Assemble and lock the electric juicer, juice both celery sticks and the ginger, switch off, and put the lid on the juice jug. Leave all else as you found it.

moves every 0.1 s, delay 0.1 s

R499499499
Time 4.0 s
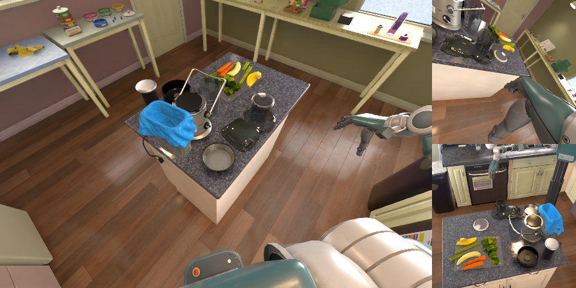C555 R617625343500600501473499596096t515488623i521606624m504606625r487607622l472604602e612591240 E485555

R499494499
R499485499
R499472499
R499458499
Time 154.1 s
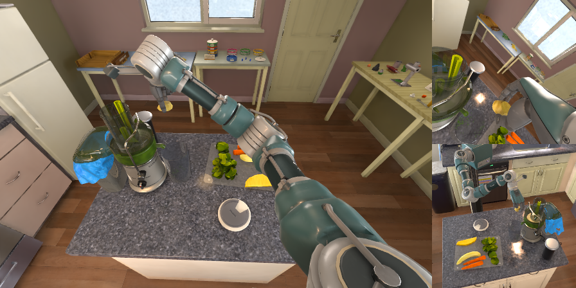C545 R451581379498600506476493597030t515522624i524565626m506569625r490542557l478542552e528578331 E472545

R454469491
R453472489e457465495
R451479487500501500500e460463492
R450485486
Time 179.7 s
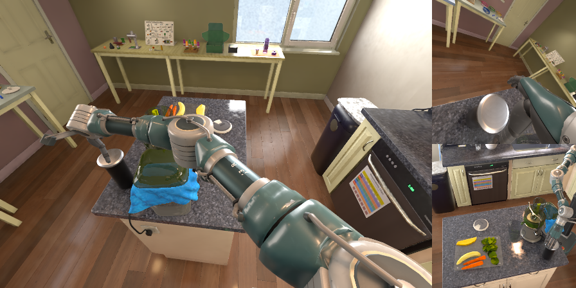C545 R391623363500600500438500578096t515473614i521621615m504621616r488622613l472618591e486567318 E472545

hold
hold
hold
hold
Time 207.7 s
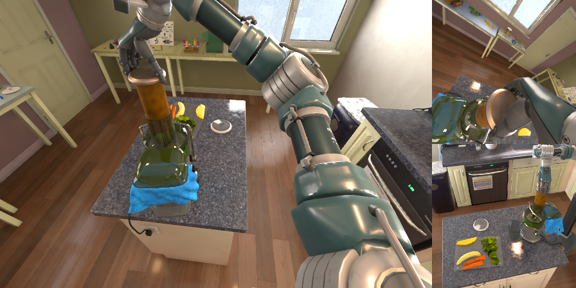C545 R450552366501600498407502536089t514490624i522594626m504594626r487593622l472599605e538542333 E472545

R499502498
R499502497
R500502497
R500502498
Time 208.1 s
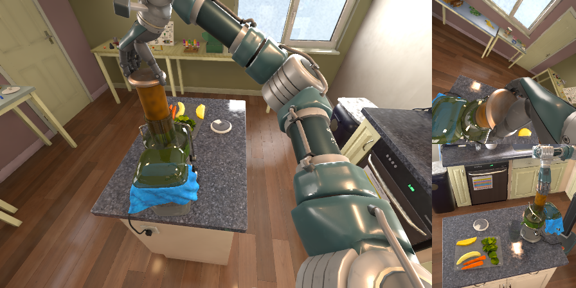C545 R449553366501600498407502536089t514490624i521594625m504594626r487593622l472599605e539543333 E472545

R500502498t502549501
R499501498
hold
hold
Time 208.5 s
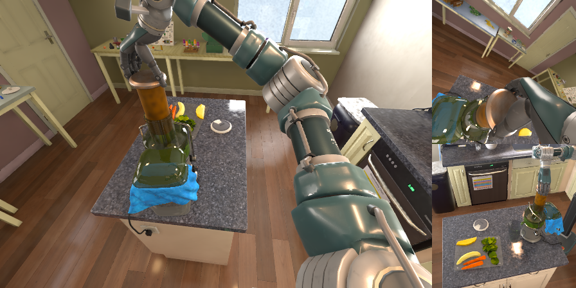C545 R450554366501600498407502536089t514490624i521594625m504594626r487593622l472599605e539544333 E472545

hold
hold
hold
hold
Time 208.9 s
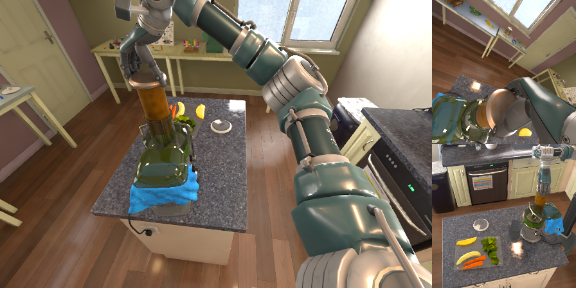C545 R449554366501600498407502536089t514490624i521594625m504594626r487593622l472599605e539544333 E472545

hold
hold
hold
hold
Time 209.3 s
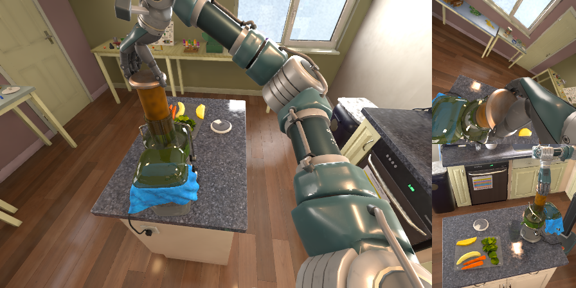C545 R449554366501600498407502536089t514490624i521594625m504594626r487593622l472599605e539544333 E472545

hold
hold
Rt503549501
hold
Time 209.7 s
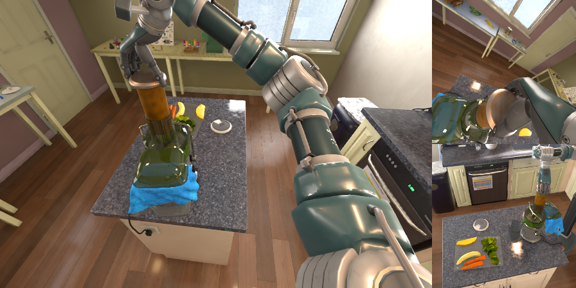C545 R449554366501600498407502536089t515490624i521594625m504594626r487593622l472599605e539544333 E472545

hold
hold
hold
hold
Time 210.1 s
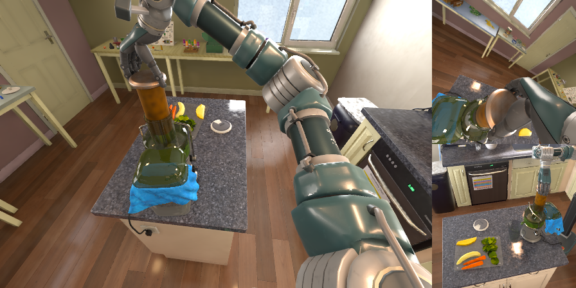C545 R449554366501600498407502536089t516490624i521594625m504593626r487593622l472599605e539544333 E472545

hold
hold
R500501498
R500502498
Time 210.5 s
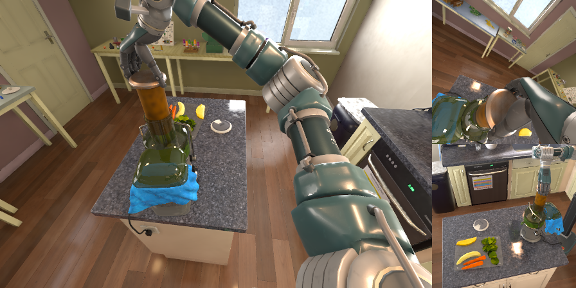C545 R450554366501600498407502536089t516490624i521594625m504593626r487593622l472599605e539544333 E472545

R500503498t500549501r501493500
R499503498
R499503498
R499503498
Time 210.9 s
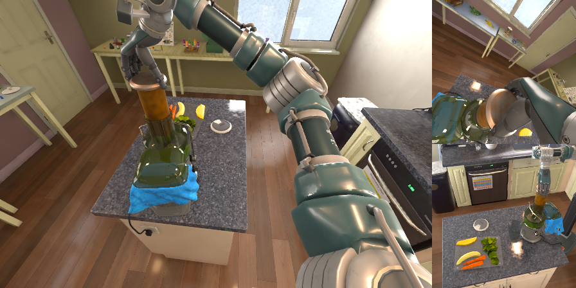C545 R449555366501600498407502536089t516490624i521594625m504593626r487593622l472599605e539544333 E472545

R500502498
R500502498
R500502498
R499502498
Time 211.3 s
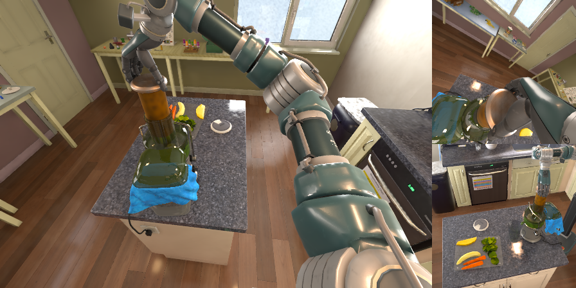C545 R450557366501600498407502536089t516490624i521594625m504593626r487592622l472599605e540545333 E472545

R499503498
R499503498
R500503498t499549501r502492501
R500503498
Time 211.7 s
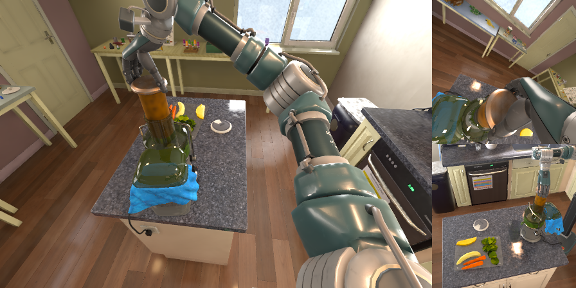C545 R449558366501600498407502536089t516490624i521593625m504593626r487592622l472599605e540546333 E472545

hold
Rr501494500
hold
Rt502557499i499473499m500489499r500495500
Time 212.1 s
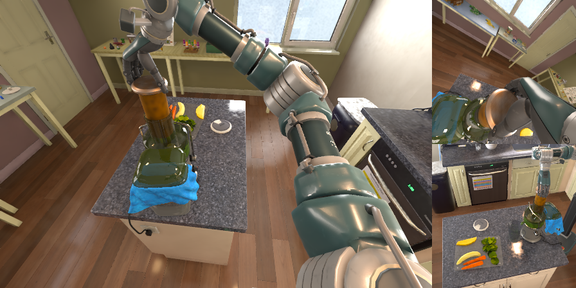C545 R450558366501600498407502536088t515489623i521593625m504592626r488592622l472599605e540546334 E472545

hold
R499500498500500500500
hold
hold
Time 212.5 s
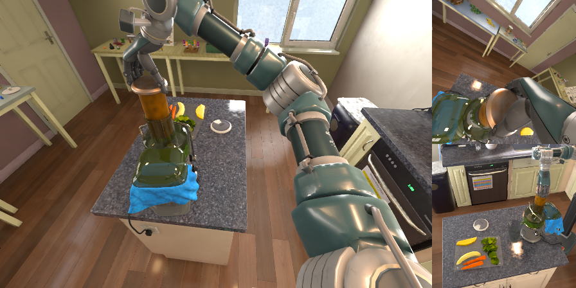C545 R450559366502600497407503536087t515491624i521594625m504592626r487592622l472599605e539546334 E472545

R499501498
R499502498
R499504499
R499505499
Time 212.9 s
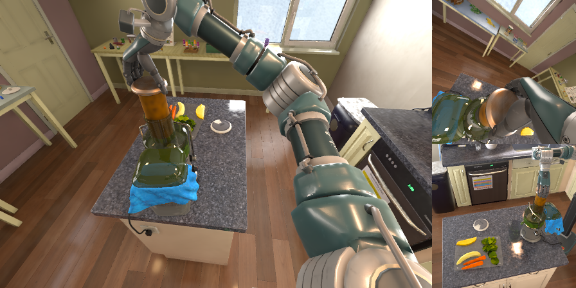C545 R450559366502600497407503536088t515490624i521594625m504592626r487592622l472599605e539546334 E472545

R499505499
R499504499
R499502498
R499501497
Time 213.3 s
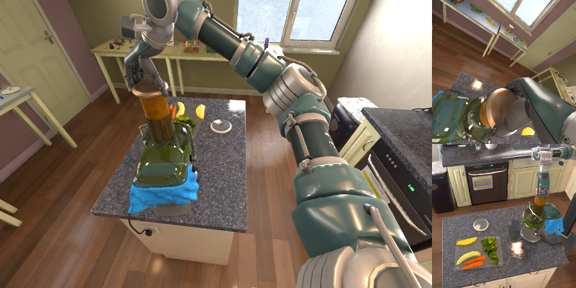C545 R450561366502600497407503536087t515491624i521594625m504592626r487592622l472599605e540547333 E472545

R499502497
R499502498
R499504497
R499505497
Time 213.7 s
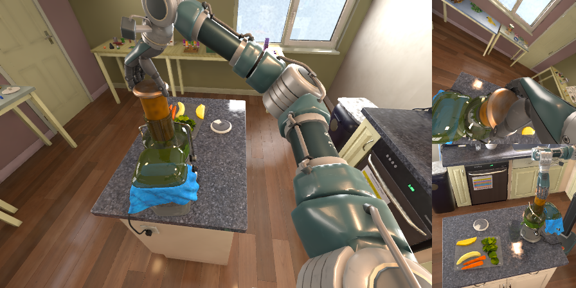C545 R450563366503600496407504536087t514491624i521594625m504593626r487593622l472599605e540548333 E472545

R500503498
R499502499
hold
R498500498
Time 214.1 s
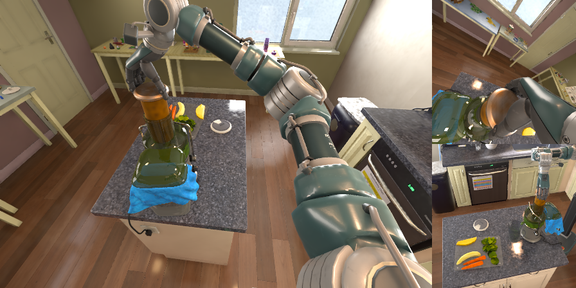C545 R450564366502600497407503536087t514491624i521594625m504593626r487593622l472599605e541549334 E472545

hold
hold
hold
hold
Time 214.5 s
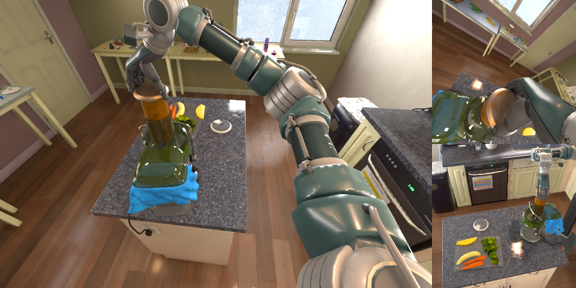C545 R450564366502600497407503536087t514491624i521594625m504593626r487593622l472599605e541549334 E472545

Rt504555498m500488498
hold
R499500498
R499501498
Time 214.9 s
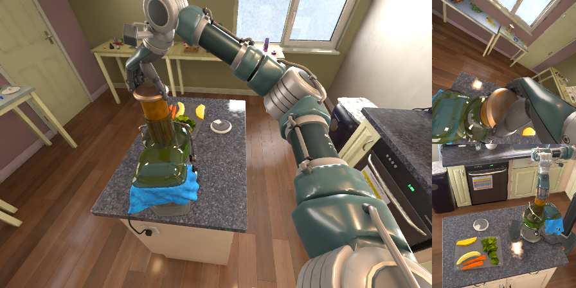C545 R450564366502600497407503536087t516491624i521594625m503593626r487593622l472599605e541549334 E472545

R499502498
R499503498
R499503498t501554498i499470499
R499503498
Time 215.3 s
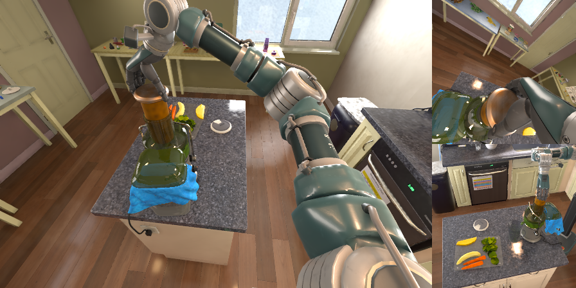C545 R450565366502600497407503536087t516492624i521595625m503593625r487593622l472599605e541550334 E472545

R499503498e503502500
R499503498e503502500
R499503498e503502500
R499503498e503502500
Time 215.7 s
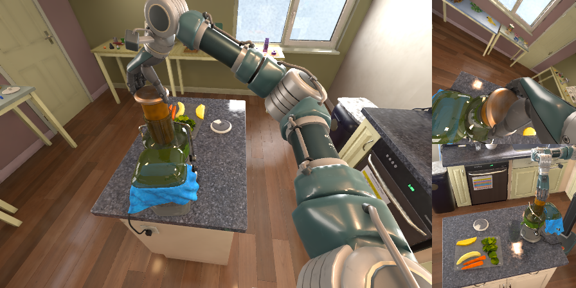C545 R449567366502600497407503536087t516492624i521595625m503593625r487593622l472599605e541550334 E472545

R499503498
R500504498
R500506498
R500503499
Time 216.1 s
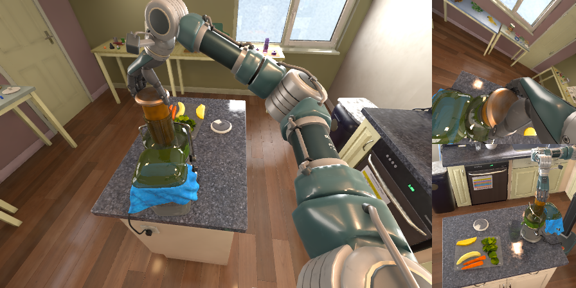C545 R450568366503600497407504536087t515492624i521595625m503593625r487593622l472599605e542550334 E472545

R499502499
hold
Rt501553498m501487499
hold
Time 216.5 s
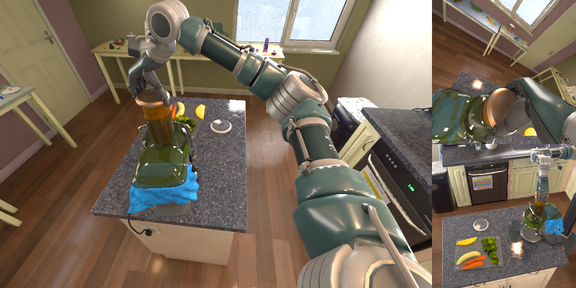C545 R449569366502600497407503536087t515492624i521594625m503593625r487593622l472599605e542551334 E472545

hold
hold
hold
hold
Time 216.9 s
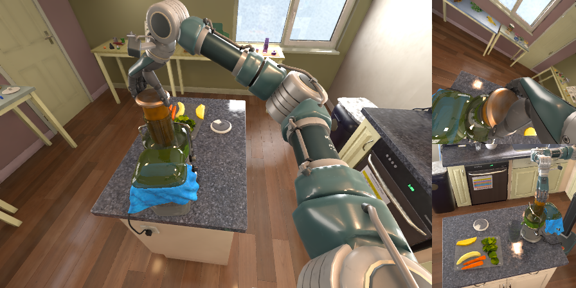C545 R449569366502600497407503536087t515492624i521594625m504593625r487593622l472599605e542551334 E472545

R499500498
R499502498
R499503498
R499503499
